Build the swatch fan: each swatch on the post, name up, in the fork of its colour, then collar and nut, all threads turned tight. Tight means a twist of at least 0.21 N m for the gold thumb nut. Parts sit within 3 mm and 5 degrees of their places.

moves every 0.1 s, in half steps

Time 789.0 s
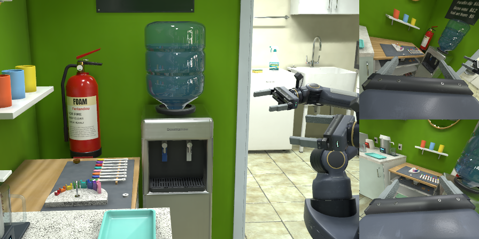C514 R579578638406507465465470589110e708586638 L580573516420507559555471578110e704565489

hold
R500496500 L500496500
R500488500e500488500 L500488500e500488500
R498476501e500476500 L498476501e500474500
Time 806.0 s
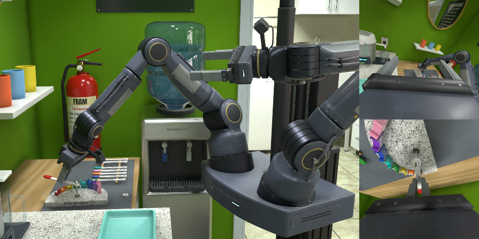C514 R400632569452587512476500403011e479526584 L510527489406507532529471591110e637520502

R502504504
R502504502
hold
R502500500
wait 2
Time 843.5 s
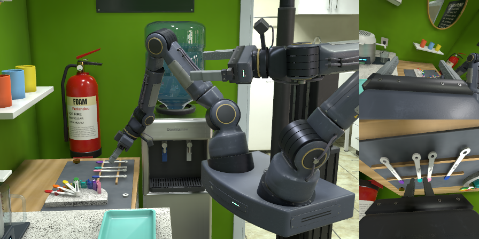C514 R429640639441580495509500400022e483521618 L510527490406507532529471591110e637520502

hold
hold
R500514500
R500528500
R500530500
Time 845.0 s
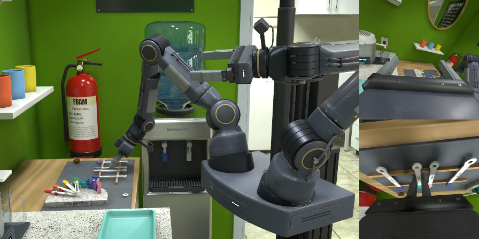C514 R429647639441581495509500400011e478526617 L510527490406507532529471591110e637520502

hold
hold
hold
R502480500
R500460496500502502500
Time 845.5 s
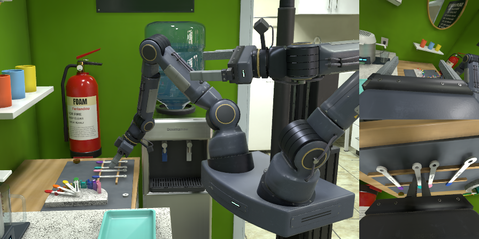C514 R429645639441581495509500400011e479525618 L510527490406507532529471591110e637520502

R492436476500516502500
R487426457500534500500e563440452
R485440447500548498500e543456413
R484460445500556498500
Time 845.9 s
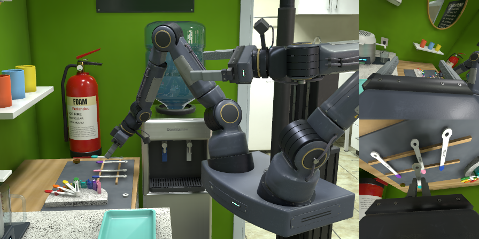C514 R426632632441580507487500401011e490515609 L510527490406507532529471591110e637520502

R484472445500562500500
R482470435502572500500
R479470425502580502500
R479476415502582502500
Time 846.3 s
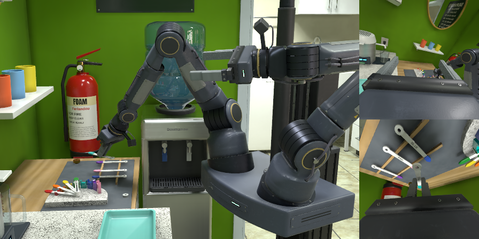C514 R423626619453581535441500419011e493518574 L510527490406507532529471591110e637520502

R480482413500582502500e519578355
R482488413500582500500
R487492415500582500500
R486496411498582500500
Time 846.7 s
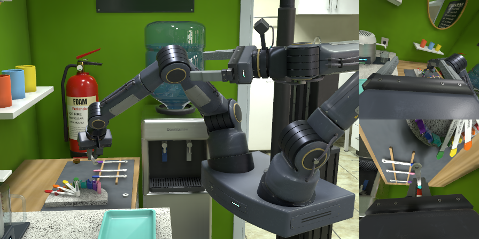C514 R419623600479580556406500466011e495535549 L510528489406507532529471591110e637520502

R486500411498576498500
R487506419500552498500
R488510435500528498500
R491510456498512500500
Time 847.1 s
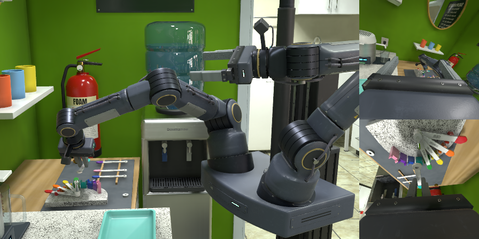C514 R416624583503580560400500505011e487550544 L510528489406507532529471591110e637520502

R494510476
R498506494
R498502500500500500500
hold
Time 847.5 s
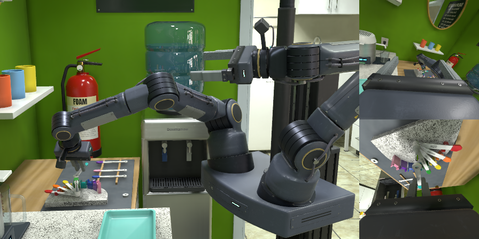C514 R415626579504581559400500507011e486552544 L510527489406507532529471591110e637520502

hold
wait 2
R502498504
hold
R500498504
